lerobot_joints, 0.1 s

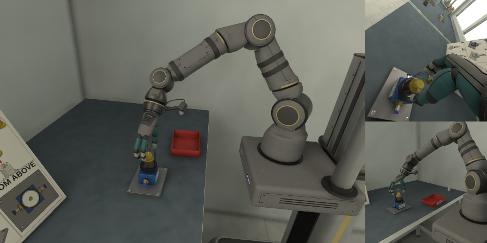R joints 31 30 42 102 22 41 -80, 490 127 966, -1 0 -100, 34 94 0, 54, tips 13 6 104, 18 72 105, 3 72 105. Torso joints 560. Base. Camera 362 699 1371, 5 -89 -46, -100 -8 5
{"j1.pos": 31.1, "j2.pos": 29.5, "j3.pos": 41.8, "j4.pos": 102.2, "j5.pos": 21.7, "j6.pos": 41.1, "j7.pos": -80.4, "grip.pos": 67, "thumb_x.pos": 12.5, "thumb_y.pos": 5.9, "thumb_z.pos": 104.3, "index_x.pos": 17.7, "index_y.pos": 72.2, "index_z.pos": 105.3, "middle_x.pos": 3.1, "middle_y.pos": 72.4, "middle_z.pos": 105.2, "t1.pos": 560.0, "forward.pos": 0.0, "left.pos": 0.0, "turn_left.pos": 0.0}

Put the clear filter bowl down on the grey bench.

{"j1.pos": 21.1, "j2.pos": 16.2, "j3.pos": 32.4, "j4.pos": 115.9, "j5.pos": 24.8, "j6.pos": 18.9, "j7.pos": -48.9, "grip.pos": 66, "thumb_x.pos": 12.4, "thumb_y.pos": 6.1, "thumb_z.pos": 104.3, "index_x.pos": 17.7, "index_y.pos": 72.0, "index_z.pos": 105.3, "middle_x.pos": 3.1, "middle_y.pos": 72.5, "middle_z.pos": 105.3, "t1.pos": 560.0, "forward.pos": 0.0, "left.pos": 0.0, "turn_left.pos": 0.0}
